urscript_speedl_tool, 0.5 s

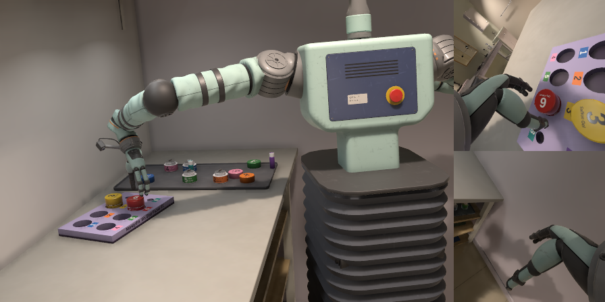R 457 380 1793, 0 100 0, -7 0 100, 81, tips 13 -10 103, 18 89 104, 3 90 105. L -290 469 1452, -1 100 0, -53 0 85, 60, tips 14 -3 104, 20 -76 105, 5 -75 105. Base. Camera 544, -2 25 97, 100 8 0

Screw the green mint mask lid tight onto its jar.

speedl(in_tool([0.000, 0.000, 0.000, 0.00, 0.00, 0.00]), a=5) # right
rq_move(0) # right
set_thumb([0.000, 0.000, 0.000]) # right
set_index([0.000, 0.000, 0.000]) # right
set_middle([0.000, 0.000, 0.000]) # right
speedl(in_tool([-0.243, 0.070, -0.026, -0.01, 0.00, -0.51]), a=5) # left
rq_move(68) # left
set_thumb([-0.001, -0.002, 0.000]) # left
set_index([0.000, 0.000, 0.000]) # left
set_middle([0.000, 0.000, 0.000]) # left
set_base([0.000, 0.000, 0.000])
